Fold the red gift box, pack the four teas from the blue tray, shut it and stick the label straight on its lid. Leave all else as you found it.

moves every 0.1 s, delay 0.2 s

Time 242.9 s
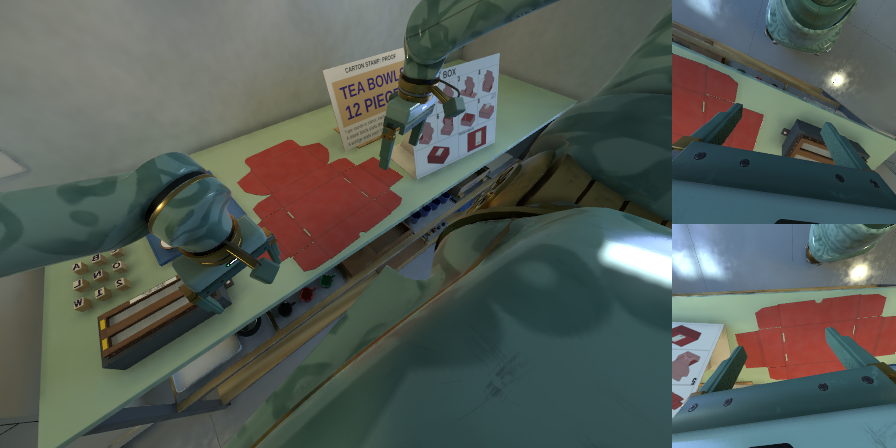C553 R534581361501600500433500426110e584490324 L459597290500600499433499426110e406524244 E453554

hold
L501500499
L502500499500499499500
L505499498499498497500e499500499
R500499499 L509499496498497494500e499499499
L513499495498495492500e498499498
L516498494497493490500e497499497
L520496494496492487500e497499497
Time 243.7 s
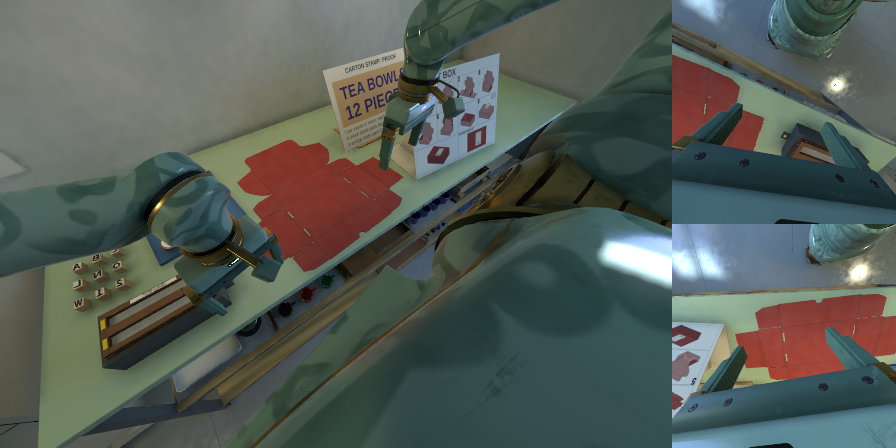C553 R534581361501600500433500426110e584490324 L461597289504600498435501424110e406523244 E453554

L524494493495490485500e497499497
L527491494495487483500e496499496
L530487495493484481500e496500496
L531484497492482479500e495500495
L532479500491480477500e494500494
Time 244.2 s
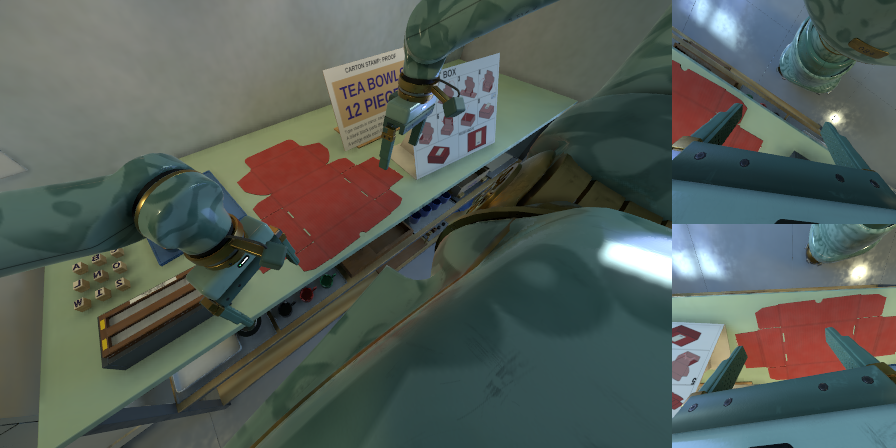C553 R534581361501600500433500426110e584490324 L472594286528596494450509414110e405523243 E453554

L532475504490477476500e494500494
L531470509488474475500e495498494
L528466514486471474500e494498493
L523463520484468473500e494499493
L516462527483466473500e492502492
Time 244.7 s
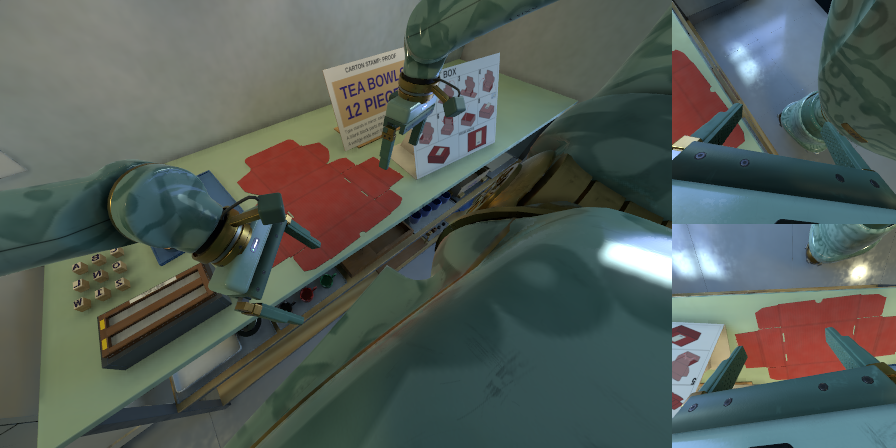C553 R534581361501600500433500426110e584490324 L489583287565576498490506401110e403522240 E453554

L508461534481464472500e493500492
L499464538479462472500e493501492
L488469542477460473500e493499491
L478475544476459474500e492502491
L468483544475459474500e493502492
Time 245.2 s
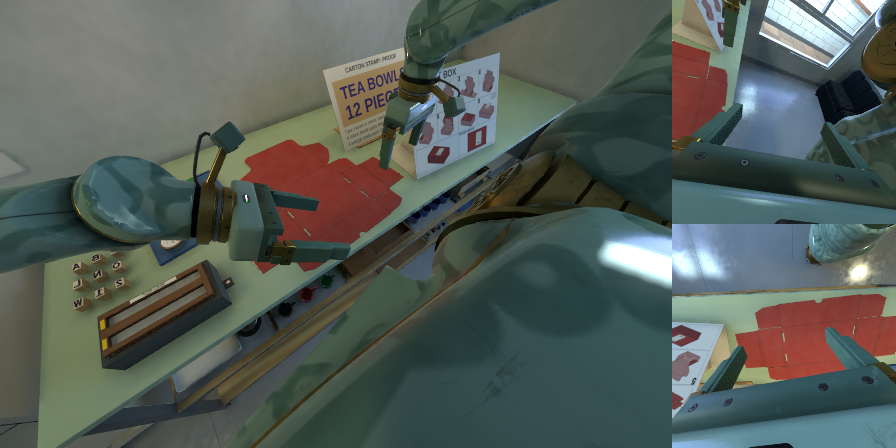C553 R534581361501600500433500426110e584490324 L494563305586540532548461422110e399520236 E453554

L460492541474459475500
L451501536472457476500
L447510528472457478500e494499491
L444519519472458479500e494499491
L443527510471459481500e495501493
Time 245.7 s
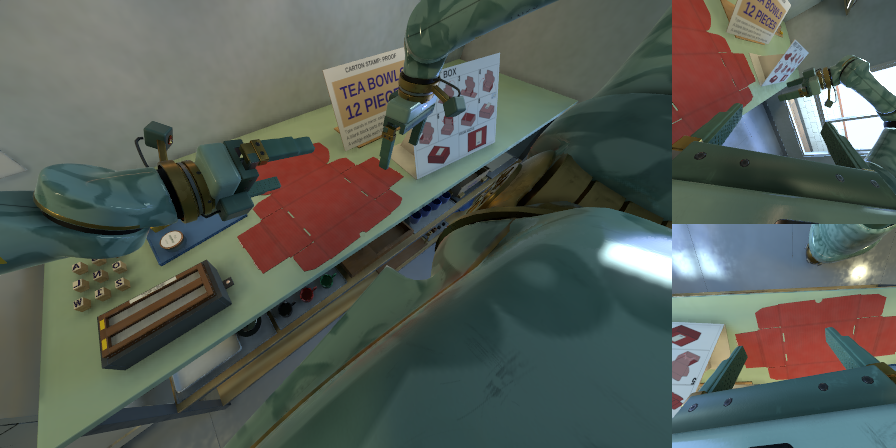C553 R534581361501600500433500426110e584490324 L475558325560532573552415494110e396519232 E453554

L445532499471461483500e495501493
L448535489470462484500e495498492
L453535479471464486500e496496492
L459535471472467489500e497498494
L465533465473469491500e497498494
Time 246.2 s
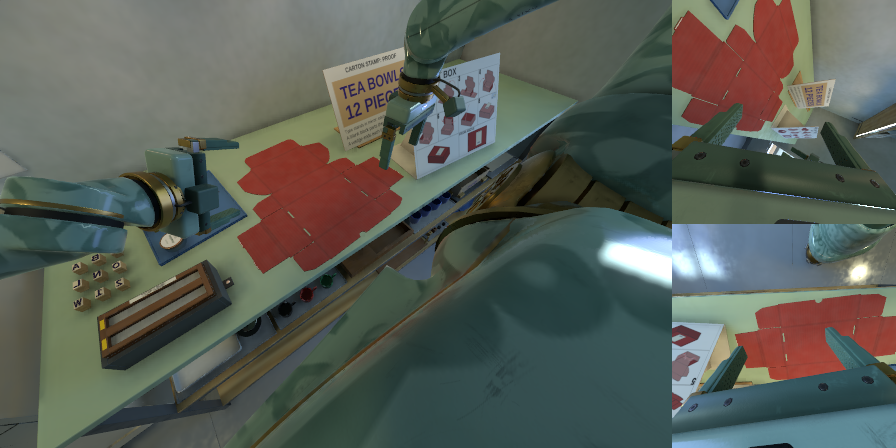C553 R534581361501600500433500426110e584490323 L447573325519559578503420560110e394519227 E453554

L471530461474471492500e498496495
L477525459475474493500e498496495
L482522458476477494500e498499496
L486517459478480496500e498499496
L490513460480483497500e499499497
